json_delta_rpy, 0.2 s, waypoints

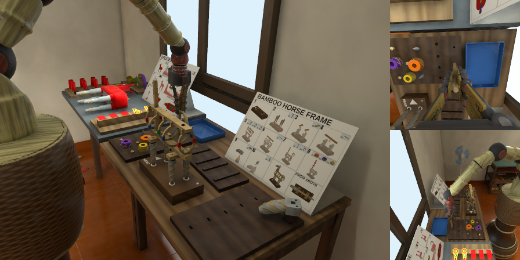R 686 252 862, -1 0 -100, 100 4 -1, 11. Base. Camera 109 -818 1320, 48 77 -42, 86 -52 2

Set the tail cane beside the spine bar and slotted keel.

{"arm": {"position": {"x": -8.2, "y": -16.7, "z": 23.4}, "grip": 0.00}, "base": {"forward": 0.0, "left": -0.1, "turn_left": 0.0}}
